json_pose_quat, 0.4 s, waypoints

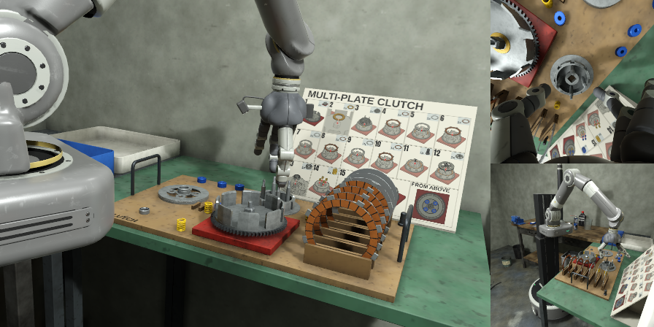R 639 110 100, 0 0 -100, 59 81 0, 80, tips 0 -52 176, 30 125 157, 0 51 178, -30 125 157. Camera -69 -545 360, 66 71 -25, 74 -66 7
{"arm": {"position": [0.639, 0.110, 0.100], "rotation": [0.000, -0.311, -0.950, -0.001], "gripper": 0.080, "thumb": [0.000, -0.052, 0.176], "index": [0.030, 0.125, 0.157], "middle": [0.000, 0.051, 0.178], "ring": [-0.030, 0.125, 0.157]}}

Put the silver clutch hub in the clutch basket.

{"arm": {"position": [0.640, 0.110, 0.062], "rotation": [0.002, -0.311, -0.950, 0.002], "thumb": [0.000, -0.053, 0.176]}}
